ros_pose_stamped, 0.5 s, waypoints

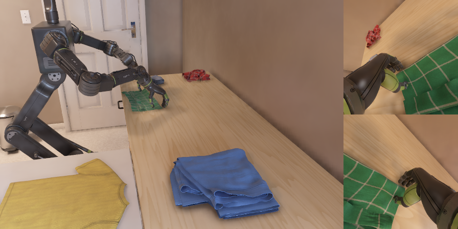R 541 -256 798, -2 0 -100, 100 8 -2, 42, tips 15 18 124, 21 75 126, 4 76 125, -12 76 122, -28 78 109. L 502 28 798, -3 1 -100, -99 -15 3, 43, tips 15 -18 124, 21 -76 125, 4 -76 125, -12 -76 122, -28 -78 109. Base. Camera 315 -1762 1423, 18 89 -41, 98 -20 -2
right_pose: {position: {x: 0.5410, y: -0.2560, z: 0.7985}, orientation: {x: -0.677, y: -0.736, z: 0.007, w: 0.007}}
right_gripper: {position: 0.0421}
right_thumb: {thumb_x: 0.0148, thumb_y: 0.0182, thumb_z: 0.1242}
right_index: {index_x: 0.0211, index_y: 0.0750, index_z: 0.1256}
right_middle: {middle_x: 0.0039, middle_y: 0.0756, middle_z: 0.1252}
right_ring: {ring_x: -0.0125, ring_y: 0.0763, ring_z: 0.1217}
right_little: {little_x: -0.0278, little_y: 0.0784, little_z: 0.1094}
left_pose: {position: {x: 0.5021, y: 0.0276, z: 0.7982}, orientation: {x: 0.758, y: -0.652, z: -0.016, w: 0.009}}
left_gripper: {position: 0.0430}
left_thumb: {thumb_x: 0.0148, thumb_y: -0.0178, thumb_z: 0.1243}
left_index: {index_x: 0.0210, index_y: -0.0757, index_z: 0.1254}
left_middle: {middle_x: 0.0042, middle_y: -0.0758, middle_z: 0.1255}
left_ring: {ring_x: -0.0125, ring_y: -0.0760, ring_z: 0.1216}
left_little: {little_x: -0.0276, little_y: -0.0779, little_z: 0.1091}
base: {forward: 0.0000, left: 0.0000, turn_left: 0.000}

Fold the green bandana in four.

right_pose: {position: {x: 0.5406, y: -0.2565, z: 0.7910}, orientation: {x: -0.677, y: -0.736, z: 0.007, w: 0.007}}
right_gripper: {position: 0.0425}
right_thumb: {thumb_x: 0.0149, thumb_y: 0.0179, thumb_z: 0.1242}
right_index: {index_x: 0.0210, index_y: 0.0764, index_z: 0.1253}
right_middle: {middle_x: 0.0038, middle_y: 0.0764, middle_z: 0.1253}
right_ring: {ring_x: -0.0125, ring_y: 0.0762, ring_z: 0.1217}
right_little: {little_x: -0.0278, little_y: 0.0782, little_z: 0.1094}
left_pose: {position: {x: 0.5022, y: 0.0274, z: 0.7914}, orientation: {x: 0.758, y: -0.651, z: -0.016, w: 0.009}}
left_gripper: {position: 0.0431}
left_thumb: {thumb_x: 0.0146, thumb_y: -0.0177, thumb_z: 0.1242}
left_index: {index_x: 0.0209, index_y: -0.0754, index_z: 0.1252}
left_middle: {middle_x: 0.0042, middle_y: -0.0757, middle_z: 0.1255}
left_ring: {ring_x: -0.0125, ring_y: -0.0755, ring_z: 0.1216}
left_little: {little_x: -0.0276, little_y: -0.0775, little_z: 0.1090}
